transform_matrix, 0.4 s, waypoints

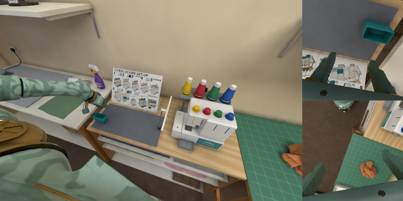R 339 -321 659, 1 0 -100, 70 71 0, 110. L 378 557 191, 34 7 -94, -21 98 0, 63. Base. Head 30 45. Camera 104 41 731, 62 35 -70, 50 -87 0
right matrix: -0.710 0.705 0.007 0.339 0.705 0.710 0.000 -0.321 -0.005 0.004 -1.000 0.659; gripper: 0.110
left matrix: -0.917 -0.213 0.337 0.378 -0.200 0.977 0.074 0.557 -0.345 0.000 -0.939 0.191; gripper: 0.063
base: 0.000 0.000 0.000
head: 0.519 0.779

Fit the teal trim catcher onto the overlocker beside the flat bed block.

right matrix: -0.710 0.705 0.006 0.339 0.705 0.710 -0.001 -0.321 -0.005 0.004 -1.000 0.659
left matrix: -0.921 -0.213 0.325 0.366 -0.199 0.977 0.077 0.620 -0.334 0.006 -0.942 0.134
